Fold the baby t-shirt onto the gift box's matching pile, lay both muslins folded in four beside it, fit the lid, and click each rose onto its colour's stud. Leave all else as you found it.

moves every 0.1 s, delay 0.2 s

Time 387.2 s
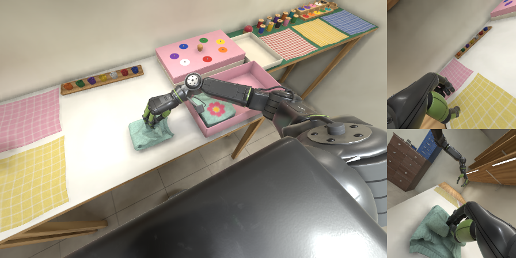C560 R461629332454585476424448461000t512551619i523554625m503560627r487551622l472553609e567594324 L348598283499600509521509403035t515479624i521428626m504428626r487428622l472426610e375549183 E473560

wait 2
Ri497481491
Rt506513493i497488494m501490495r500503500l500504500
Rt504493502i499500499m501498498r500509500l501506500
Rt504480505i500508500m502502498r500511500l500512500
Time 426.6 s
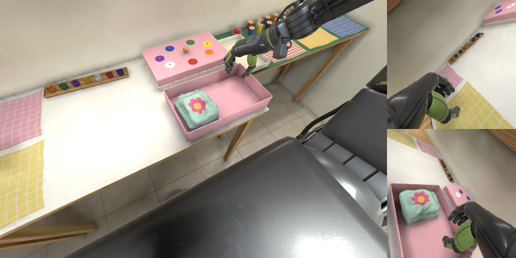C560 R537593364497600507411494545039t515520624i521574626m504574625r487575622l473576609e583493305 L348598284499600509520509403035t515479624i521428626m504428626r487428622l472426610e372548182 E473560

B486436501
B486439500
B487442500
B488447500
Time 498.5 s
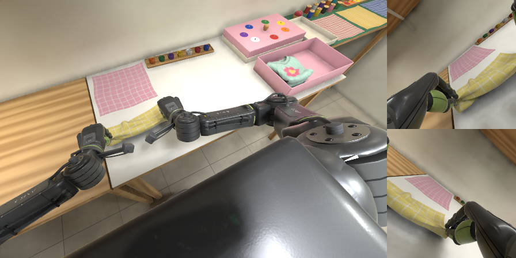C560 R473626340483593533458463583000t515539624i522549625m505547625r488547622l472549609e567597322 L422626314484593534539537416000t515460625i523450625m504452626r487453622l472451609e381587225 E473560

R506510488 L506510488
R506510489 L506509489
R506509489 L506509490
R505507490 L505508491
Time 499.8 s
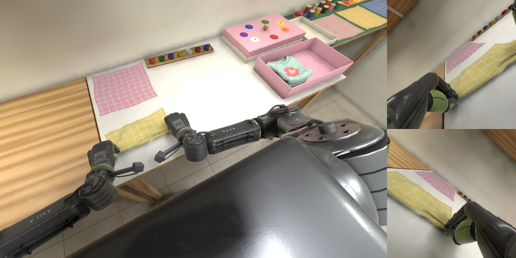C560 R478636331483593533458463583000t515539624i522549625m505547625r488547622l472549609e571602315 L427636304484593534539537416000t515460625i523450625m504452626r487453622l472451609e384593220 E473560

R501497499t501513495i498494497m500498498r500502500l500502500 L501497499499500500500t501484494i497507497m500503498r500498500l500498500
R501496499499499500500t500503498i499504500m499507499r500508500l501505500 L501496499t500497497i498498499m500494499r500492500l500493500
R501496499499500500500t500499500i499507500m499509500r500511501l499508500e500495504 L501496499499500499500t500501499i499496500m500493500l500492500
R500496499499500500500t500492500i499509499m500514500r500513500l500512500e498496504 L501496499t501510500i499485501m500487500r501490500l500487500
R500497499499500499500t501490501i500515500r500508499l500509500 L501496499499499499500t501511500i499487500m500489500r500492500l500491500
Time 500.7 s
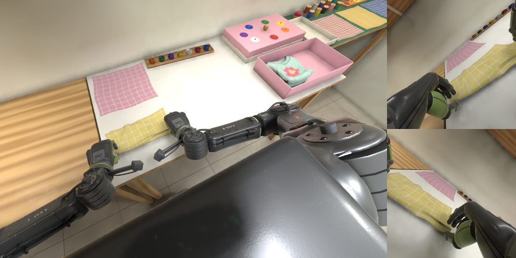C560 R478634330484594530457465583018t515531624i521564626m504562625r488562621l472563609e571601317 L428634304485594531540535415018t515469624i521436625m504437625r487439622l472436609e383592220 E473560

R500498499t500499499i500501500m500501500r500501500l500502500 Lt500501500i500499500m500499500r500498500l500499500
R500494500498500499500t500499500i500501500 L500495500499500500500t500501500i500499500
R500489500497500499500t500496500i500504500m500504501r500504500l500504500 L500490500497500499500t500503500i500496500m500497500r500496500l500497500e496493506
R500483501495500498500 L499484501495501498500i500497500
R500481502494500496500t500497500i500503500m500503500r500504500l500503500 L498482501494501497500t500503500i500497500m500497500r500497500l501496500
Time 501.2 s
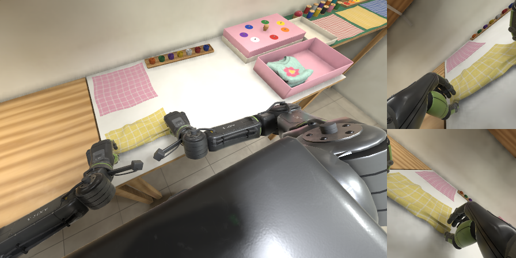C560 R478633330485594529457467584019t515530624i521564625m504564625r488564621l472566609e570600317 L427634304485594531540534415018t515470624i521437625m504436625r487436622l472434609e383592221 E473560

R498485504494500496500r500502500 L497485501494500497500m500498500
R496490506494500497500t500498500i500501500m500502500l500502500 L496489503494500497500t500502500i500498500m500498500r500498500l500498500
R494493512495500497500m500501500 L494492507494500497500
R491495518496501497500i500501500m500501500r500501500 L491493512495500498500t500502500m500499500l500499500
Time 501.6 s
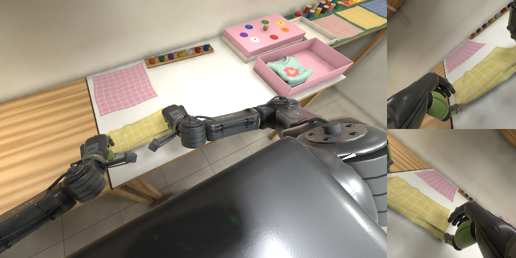C560 R478627331488597522455476586026t515527624i521567625m504567625r487568621l472570609e568598321 L427628304489597523541525412025t515473624i521433625m504433625r487432622l473430609e381588223 E473560

R488496522496500498500 L488494516496500498500
R487496524496500498500t500499500i500501500m500501500r500501500l500501500 L486496518496500498500i500499500m500499500r500499500l500499500
R488497523496500498500 L486496518496500498500
R488498521496500498500e488492509 L488498517496500498500e498491511
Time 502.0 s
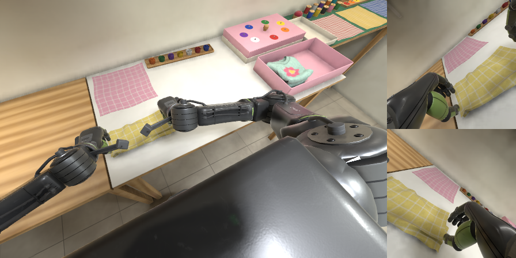C560 R474625337492599514455484588028t515525624i521568625m504568625r487569621l472571609e564595324 L423625309493599515542517411028t515475624i521432625m504432625r487431622l473429609e380584227 E473560

R489501520e489493508 L489500516497500498500
R491504518499500499500 L490503514498500499500
R491507516499500499500 L491506513498500500500
R491508515499500500500 L492508511498500500500
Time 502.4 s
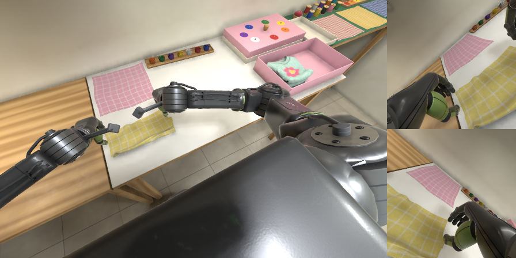C560 R469625347495600509454490589030t514525624i521569625m504569625r487570621l472572609e559592327 L418625316496599509542510410029t515475624i521431625m504431625r487430622l472428609e379581231 E473560

R494508512499500500500 L494508509499500499500
R496505508 L496506506
R498502504 L499503502
hold
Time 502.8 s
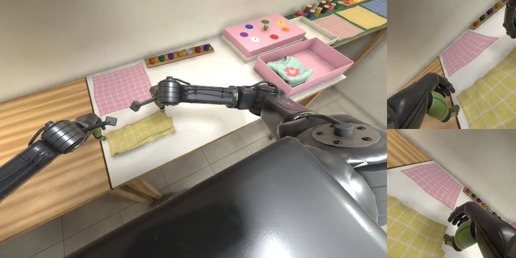C560 R465628353496600506454493589030t514524624i521569625m504569625r487570621l472572609e555592328 L414628321497600506542507410029t515475624i521431625m504431625r487430622l472428609e380581233 E473560

hold
hold
hold
hold
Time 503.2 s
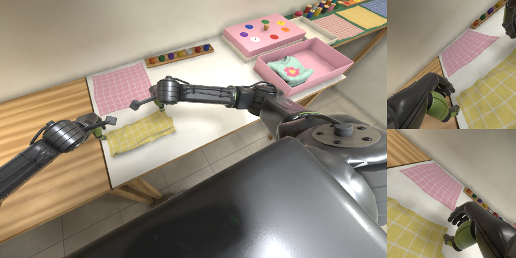C560 R465629354496600506454493589030t514524624i521569625m504569625r487570621l472572609e555592328 L414629322497600506542507410029t515475624i521431625m504431625r487430622l472428609e380582233 E473560

hold
hold
R501499500
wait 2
R501499499
R501500499 L500501499500499500500
R502503498 L500503499500498500500
R502506497500500499500t501501500i500499500m500499500r500499500l500499500 L501506499500497500500i500501500m500501500r500501500l500501500
R502507496 L501507499500497500500
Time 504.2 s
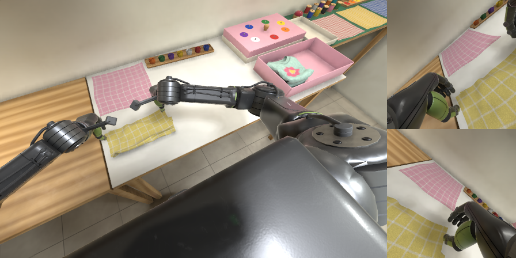C560 R465630354496600506454493589030t514524624i521569625m504569625r487570621l472572609e555592328 L413630322497600506543507410029t515475624i521431625m504431625r487430622l472428609e380582233 E473560

R502507496t501504500i500498500 L501507498500497500500t500497500r500501500
R502508496t500501500i500499500l500499500 L501507498500497500500t501492498i500503499m500502499
R502508496m500499500r500499500 L500507498500497501500t500497500i500501500m500501500r500501500l500501500
R502507497 L500507498500497501500t500502500
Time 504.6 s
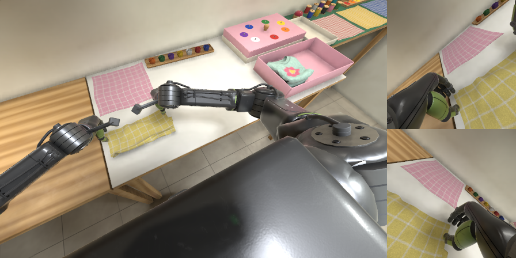C560 R466633353497600506454493589026t515527624i521568625m504568625r487569621l472571609e555593327 L414633321497600506547507412027t515474624i521432625m504432625r487431622l472429609e381584233 E473560

R501504498 L500504499500497500500
L501501499
L501499499500500500500
R501499499
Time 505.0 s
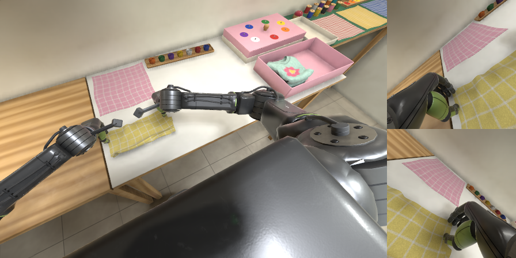C560 R466636352497600506454493589026t515526624i521567625m504567625r487568621l472570609e556595326 L413636321496600506551507414026t515473624i521433625m504433625r487432622l472430609e382586234 E473560

hold
R501500499 L501500500
R500501499 L500501500
R500502499 L500502499
R501502500 L500502499
R501502500
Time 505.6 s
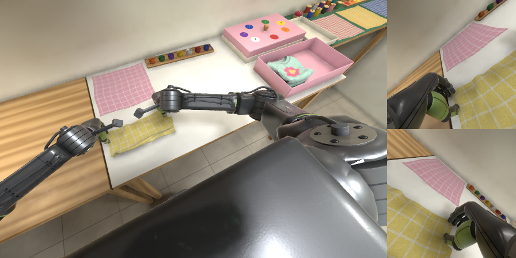C560 R466636352497600506454493589026t515526624i521567625m504567625r487568621l472570609e556595326 L413636321496600506550507414026t515474624i521433625m504433625r487432622l472430609e382586234 E473560

L500503500t500500501
hold
R501503500 Lt500500501
Rt500505500i500495500m500495500r500495500l500495500 L500502499t500495500i500504500m500505500r500505500l500505500
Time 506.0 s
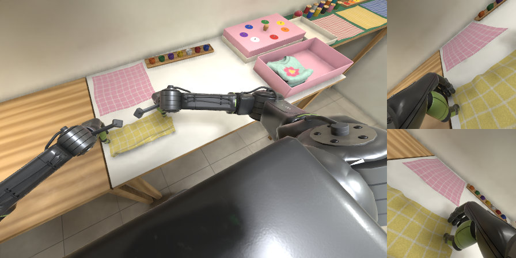C560 R466636353497600506454493589026t515526624i521567625m504567625r487568621l472570609e556595326 L413637322496600506550507414026t515474624i521433625m504433625r487432622l472430609e382586234 E473560

hold
Ri500495500m500495500r500495500l500494500 Lt500494500i500504500m500505500r500506500l500506500
R501502500t500504500i500495500m500495500r500495500l500494500 Lt500495500i500504500m500505500r500506500l500506500
Ri500495500m500495500r500495500l500494500 Lt500495500i500504500m500505500r500506500l500506500
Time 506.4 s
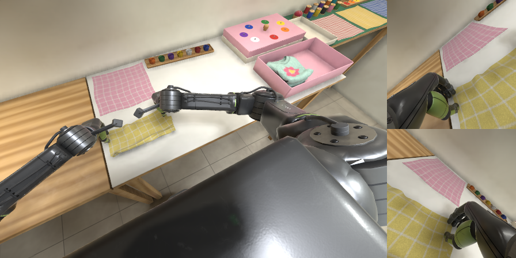C560 R466636353497600506454493589017t515531624i521563625m504563625r487563621l472566609e556595326 L413636322497600506550507414019t515470625i521436625m504437625r487436622l472434609e382586234 E473560

Rt500503500i500494500m500495500r500495500l500494500 Lt500494500i500505500m500505500r500506500l500506500
Rt500503500i500494500m500495500r500495500l500494500 Lt500494500i500505500m500505500r500506500l501506500
Rt500504500i500494500m500495500r500495500l500494500 Lt501493499i500505500m500505500r500506500l501506500
Ri500494500m500495500r500495500l500494500 Lt501493499i500505500m500505500r500506500l500506500
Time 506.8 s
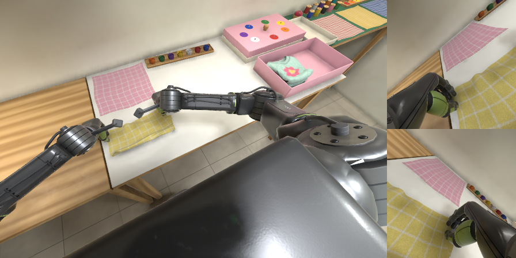C560 R466637353497600506454493589007t515534624i521557626m504557625r487557622l472558609e556595326 L413636322497600506550507414008t514466625i521441625m504443625r487444622l472442610e382586234 E473560

Rt500503501i500494499m500495500r500495500l500494500 Lt500493500i500505500m500506500r500506499l500506500
R501502499t500503501i500494499m500495500r500495500 Lt500495500i500505500m500506500
Rt500504500m500495500r500495500 Lt500494500i500506500
Rt500507500 Li500504499m500502499r500501500
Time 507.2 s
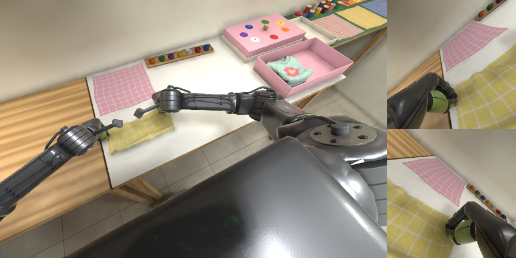C560 R466637353497600506454493589000t515538625i521550626m504551626r487551622l472551610e556595326 L413637322497600506550507414000t515459625i521447626m504450626r487452622l472450610e382586234 E473560

Rt500507499 Lt501490497i499506498m501504498
Rt500508499 Lt501482493i499510496m501506497
Rt501508497m500497498 Lt502477491i498512495m501506497
Rt502514494i499492497m500495497 Lt502478492
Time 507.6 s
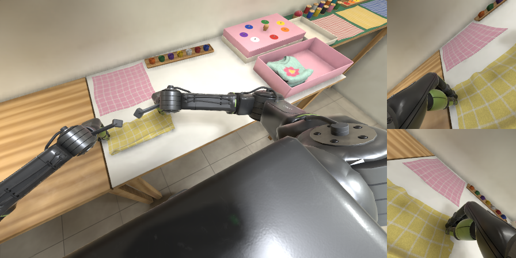C560 R466636353497600506454493589000t515541626i522551626m504548626r487547622l472549610e556595326 L413636322497600506550507414000t515458626i521449626m504452626r487453621l472451610e382586234 E473560

Rt502522492i498487495m501494496
Rm501494497
Rt502519493
hold
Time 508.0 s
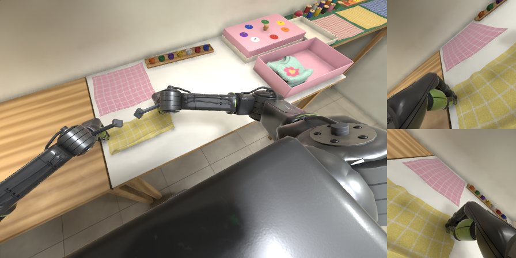C560 R466637353497600506454493589000t514544625i521551626m504547625r487547622l472549610e556595326 L413637322497600506550507414000t514457625i519450625m504453626r487453621l472451610e382586234 E473560

hold
R500499500499500499500i499487495 L500499499t503479492
R500497501t502512495i499491496m500498498r500502500l500502500 L499496500499500500500t503485494i500508497m500502498r500498500l500498500
R499496503499501499500t501498499i500503500m500508501r500508500l500508500 L499495502499500499500t502499498i501496500m500492501r500492500l499494500
R499495503499501499500t501496500i500503500m500507500l500506500 L499495502498500499500t502501499i501497500m500495500r500494500l500494500
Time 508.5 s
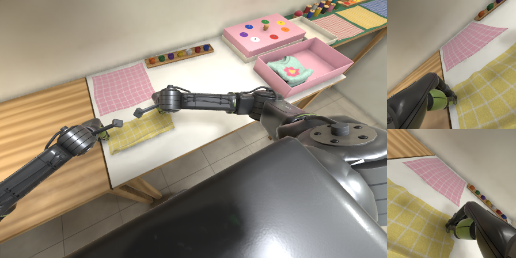C560 R466636353498600505454494589000t514545625i521551626m504547626r487547622l472549610e555595326 L413636321497600505550506414000t513457625i519450625m504453626r487453621l472451610e382586234 E473560

R498496503498500499500t501487500i500513500m500514500r500512500l500512500 L499497503498500499500t502512499i501491499m500486500r500485501l501489500
R498497504497500499500t501496499i500505500m500504499r500504500l500504500 L498498504498500499500t502503500i501493501m500496500r500496500l500495500
R498498505497500499500t501487500i500514499m500512500r500511500l500511500 L498498505498500498500t501513500i501484500m500487500r501491500l500490500
R498499505498500499500m500509500r500510500l500510500 L498498504498500498500i500487500r500491500l501493500
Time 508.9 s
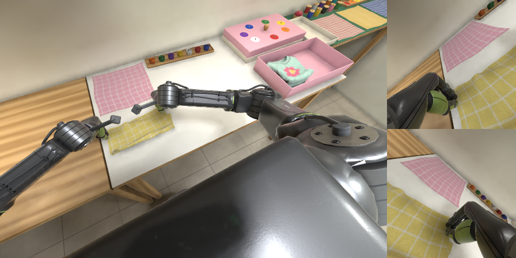C560 R465635354499600503455497589007t515536625i521556626m504558625r487558622l472560610e554594327 L413635323498600503550503414005t515464624i520447626m504442625r487441622l473441610e382585235 E473560

R498499503t500492500l501508500 L499498502r500491500l501492500
Rl500504499 Ll500494500
Ri500501500
Rl500501500
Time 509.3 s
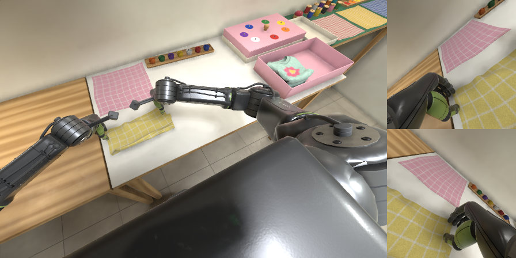C560 R464635355501600500455500589027t515526625i521567626m504568625r487568622l473570610e552593327 L412635324500600500550500414027t515474625i521432625m504432626r487432622l473432610e383584236 E473560

hold
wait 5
R501500500 L501501500
R501501500 L501502500499500501500
R501501499 L501502499
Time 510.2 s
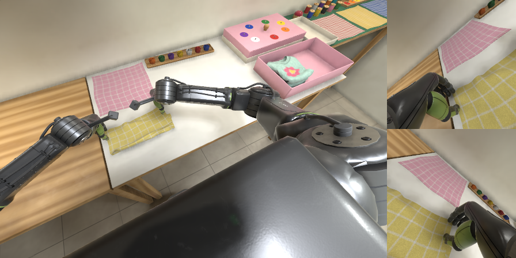C560 R464635355500600500455500589027t515525624i521568626m504568625r487568622l473571609e552593327 L412635324500600500550500414028t515475625i521432625m504432626r487431622l473429610e383584237 E473560

R501501499 L501501499
L501501499
hold
hold
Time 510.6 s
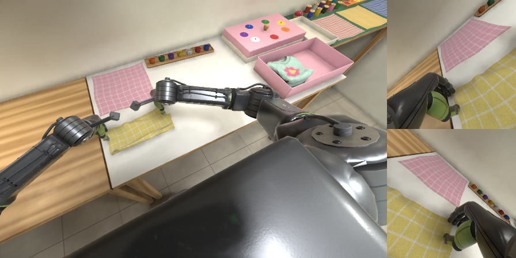C560 R464636356500600500455500589027t515525624i521568626m504568625r487568622l473571609e552594327 L412636324499600499550500414028t515475625i521432625m504432626r487431622l473429610e383585237 E473560

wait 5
R501500499 L501499500
R501502499 L501501500
R501503499 L501502499
R500503499 L501503499
R500504499499500500500 L501504499
